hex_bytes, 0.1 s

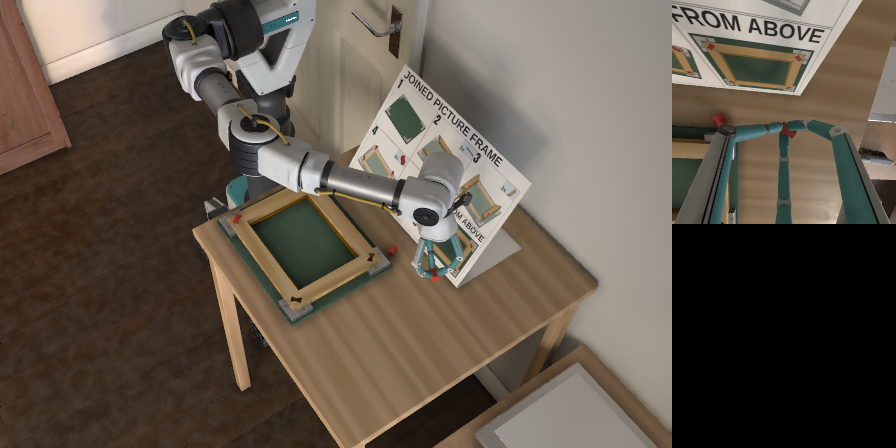R 217 1399 905, 6 100 -6, 17 -7 -98, 5, tips 0 -8 198, 9 5 199, -7 4 199. Base. Camera 2322, 1 81 59, 100 -1 0

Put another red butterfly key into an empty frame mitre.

72582F7EC789889967F23800800800800800800800800800800800800
